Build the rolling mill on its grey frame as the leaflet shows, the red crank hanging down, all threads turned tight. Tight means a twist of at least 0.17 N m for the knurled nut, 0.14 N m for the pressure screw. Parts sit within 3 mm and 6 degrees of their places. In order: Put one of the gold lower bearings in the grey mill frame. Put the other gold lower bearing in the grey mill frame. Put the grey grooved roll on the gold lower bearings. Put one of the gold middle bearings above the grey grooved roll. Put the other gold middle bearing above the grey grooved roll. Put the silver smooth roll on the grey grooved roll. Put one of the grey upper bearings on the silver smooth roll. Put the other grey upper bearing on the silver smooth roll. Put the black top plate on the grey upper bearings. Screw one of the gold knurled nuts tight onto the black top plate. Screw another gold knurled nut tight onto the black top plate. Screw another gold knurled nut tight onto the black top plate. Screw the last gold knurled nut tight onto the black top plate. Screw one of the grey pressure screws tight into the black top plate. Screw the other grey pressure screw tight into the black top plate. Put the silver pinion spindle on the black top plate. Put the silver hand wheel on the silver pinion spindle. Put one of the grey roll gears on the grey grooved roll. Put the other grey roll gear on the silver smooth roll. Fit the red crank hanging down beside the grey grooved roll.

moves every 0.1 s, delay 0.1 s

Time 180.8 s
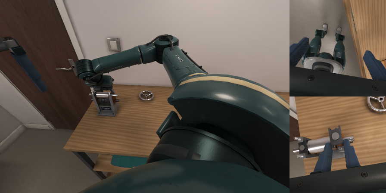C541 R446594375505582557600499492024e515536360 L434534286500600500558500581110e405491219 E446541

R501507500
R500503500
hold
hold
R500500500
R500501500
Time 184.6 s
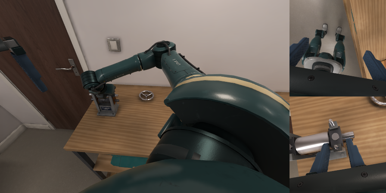C541 R446603375505582557600500492034e515539360 L434534286500600500558500581110e405491219 E446541

R499478500
R500479500
R500483500
R501489500
R500494500
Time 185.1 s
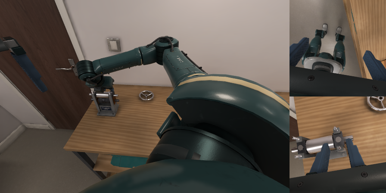C541 R446592375505582557600500492034e516536360 L434534286500600500558500581110e405491219 E446541

hold
hold
hold
R509499499499498498505
R519498498498495497509
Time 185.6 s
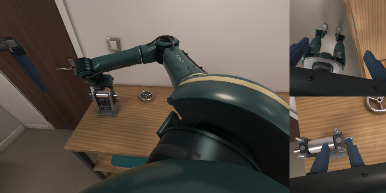C541 R447591375505582556600498493038e518535360 L434534286500600500558500581110e405491219 E446541

R534499497496490495500
R547502496494486493505
R558506496493484491500
R563510495493482490504
R565514494492481490500
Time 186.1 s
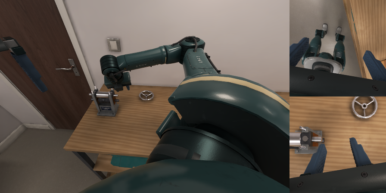C541 R474593373503587549597486520052e546537357 L434534286500600500558500581110e405491219 E446541

R566516494492480490504
R567517494492480491500
R567516494492480492505e565511453
R566516495492480492500e559511447
R565516495492479493504e551510442
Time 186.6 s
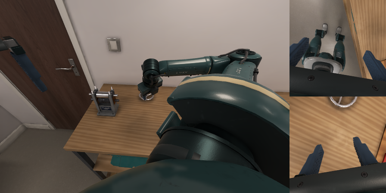C541 R510602369501593536579477557061e582543335 L434534286500600500558500581110e405491219 E446541

R565516494493479493500e543504440
R567516494493479493503e534499441
R567515494492479494500e526492445
R566515494492479494500e519491451
R566515495493478495500e513489458
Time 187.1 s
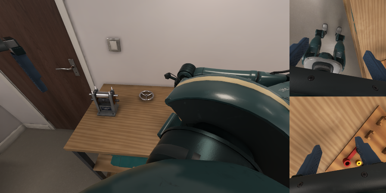C541 R545611366501598522548480585068e599542304 L434534286500600500558500581110e405491219 E446541

R566515495493478496503e509490466
R566515494493478496500e505490473
R565516494493478497500
R563519494493478498500e500482495
R560522495494479498500e498482507
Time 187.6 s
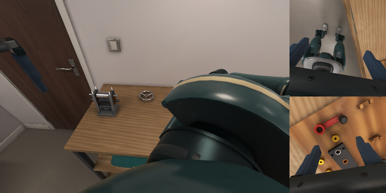C541 R581620363499600509509492599071e602535292 L434534286500600500558500581110e405491219 E446541

R553525495494481498500e498495511
R544526496495484499500e499509510
R532521497497489499500e500514506
R519515499498493499500
R509508499
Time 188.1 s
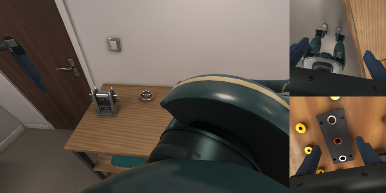C541 R602632361500600500484500599071e601538297 L434534286500600500558500581110e405491219 E446541

hold
hold
hold
R500502501
R499505501
R499509501
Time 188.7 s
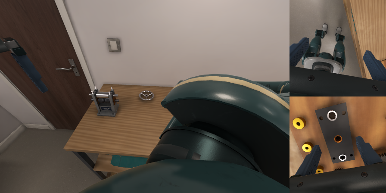C541 R603633361500600500484500599071e601539297 L434534286500600500558500581110e405491219 E446541

R499511501
R499512500
R500512500
R500509500
R500505500
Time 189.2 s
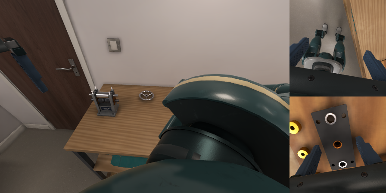C541 R603639361500600500484500599071e601542299 L434534286500600500558500581110e405491219 E446541

R500503500
hold
hold
R500499500500500500471
hold
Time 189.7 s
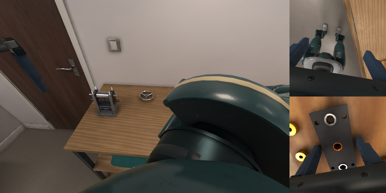C541 R602640361500600500483500599069e601542300 L434534286500600500558500581110e405491219 E446541

R500500500
hold
hold
hold
R499495500
R497487500
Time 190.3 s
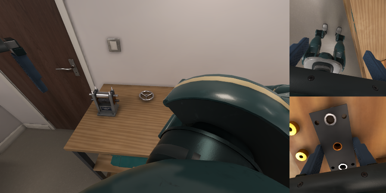C541 R602640361500600500483500599058e601542299 L434534286500600500558500581110e404491219 E446541

R490476500e502488493 Le500501500
R481468500e501483492
R469463500500501500500e500479495
R457463500500502500500e499480498
R448468501500502500500e498484503
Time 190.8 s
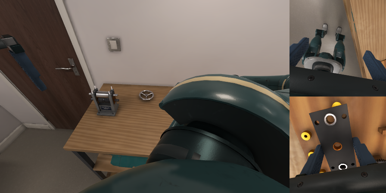C541 R589623361500600500485500599058e601532296 L434534286500600500558500581110e405491219 E446541

R443475500500502500500e497489509
R439480500500503501500e495493517
R437483500e494498522
R437484500500502501500e493501525
R437483500500503501500e490502530
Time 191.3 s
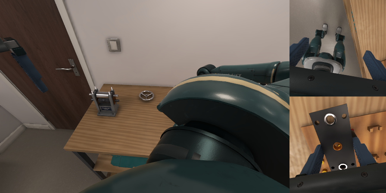C541 R556613361500600500489500599058e598529306 L434534286500600500558500581110e404491219 E446541

R437484500500503500500e487506536
R437484500500503500500e484509539
R437483500e477511543
R437483500500502501500e474512543
R437484500500503501500e466512545
